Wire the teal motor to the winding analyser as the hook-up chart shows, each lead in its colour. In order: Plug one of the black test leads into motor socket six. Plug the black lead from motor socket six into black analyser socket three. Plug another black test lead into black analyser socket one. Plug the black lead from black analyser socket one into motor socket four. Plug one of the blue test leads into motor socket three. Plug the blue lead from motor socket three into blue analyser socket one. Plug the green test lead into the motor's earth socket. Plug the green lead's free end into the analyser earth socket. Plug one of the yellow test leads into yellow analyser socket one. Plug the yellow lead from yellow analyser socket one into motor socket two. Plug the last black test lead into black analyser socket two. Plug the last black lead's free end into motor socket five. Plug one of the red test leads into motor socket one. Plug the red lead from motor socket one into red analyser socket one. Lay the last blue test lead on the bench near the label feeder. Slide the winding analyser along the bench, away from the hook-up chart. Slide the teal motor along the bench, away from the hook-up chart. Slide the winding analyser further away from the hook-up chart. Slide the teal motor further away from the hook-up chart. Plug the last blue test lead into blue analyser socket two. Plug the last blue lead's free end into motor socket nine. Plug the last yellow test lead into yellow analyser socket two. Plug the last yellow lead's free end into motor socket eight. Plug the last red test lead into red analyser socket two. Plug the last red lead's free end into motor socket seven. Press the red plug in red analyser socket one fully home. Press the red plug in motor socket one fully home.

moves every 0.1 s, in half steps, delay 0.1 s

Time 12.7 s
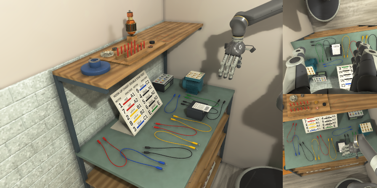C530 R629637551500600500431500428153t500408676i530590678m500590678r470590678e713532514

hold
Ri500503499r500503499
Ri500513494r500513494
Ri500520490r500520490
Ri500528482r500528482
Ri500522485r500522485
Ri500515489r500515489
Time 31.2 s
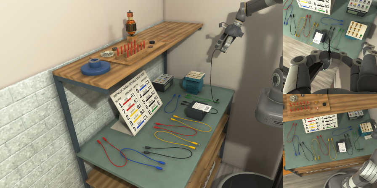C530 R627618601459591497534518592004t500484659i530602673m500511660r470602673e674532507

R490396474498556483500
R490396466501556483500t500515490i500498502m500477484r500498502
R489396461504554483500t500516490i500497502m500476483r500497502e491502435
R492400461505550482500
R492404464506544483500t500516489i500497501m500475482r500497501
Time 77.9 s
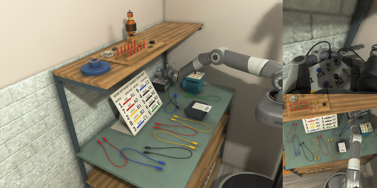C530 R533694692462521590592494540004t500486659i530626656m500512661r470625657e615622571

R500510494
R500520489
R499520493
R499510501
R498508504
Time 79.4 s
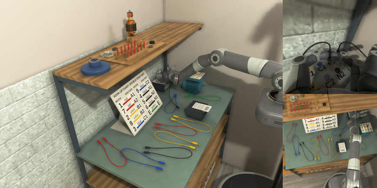C530 R534699689462520590591494540004t500486659i530625657m500512661r470626655e615624571

R504514499
R503514500
R503516500
hold
hold
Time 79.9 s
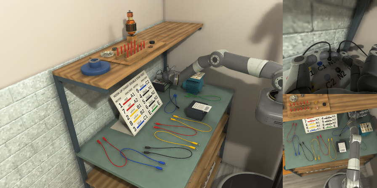C530 R534700689462520590591494540004t500486659i530625657m500512661r470626655e615626571

R503510500
R503506500t500494500i500499500m500506499r500499502
R500502500t500493499
R500498500t500492499i500501499m500508498
Rt500495499i500503497m500505500
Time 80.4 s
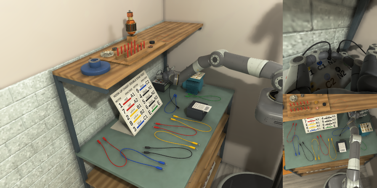C530 R534701690462521590591494540013t500481658i530620661m500517660r470626656e615626571

R499488499t500499500i500503497m500501501
R500476503t500501500i500505496m500499501
R501472504i500503497
Rm500499500
Ri500504496
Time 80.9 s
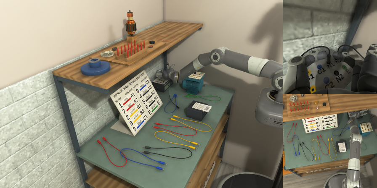C530 R534696690462521590591494540015t500480658i530621660m500518660r470624657e615622571

Ri500503497
Ri500503497
Ri500503497
Ri500503497
R501498501i500503497
R504498502i500506495
hold
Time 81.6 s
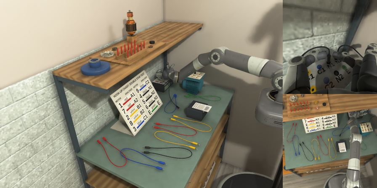C530 R534696690462521590591494540015t500480658i530618663m500518660r470624657e615622571

hold
hold
Rt500505500m500495500
hold
Rm500495500
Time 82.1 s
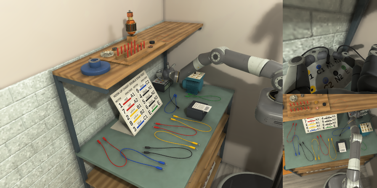C530 R535696690462521590592494540011t500482658i530624657m500516660r470624657e615621571

Rt500504500m500495500
Rt500504500m500495500
Rm500495500
Rt500504500m500495500
Rt500500499m500499500
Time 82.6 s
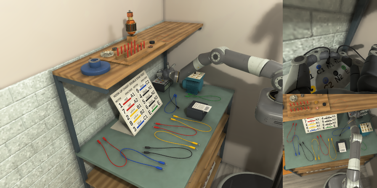C530 R534696690462521590591494540000t500487658i530624657m500509661r470624657e615621571

R500504500t500505496i500499501m500491494r500498501
R500512500t500511493i500495504m500482488r500495504
R501518499t500517490i500491507m500475482r500492507
R500526497t500518489i500492507m500473481r500493506
R502530496i500492506r500494504
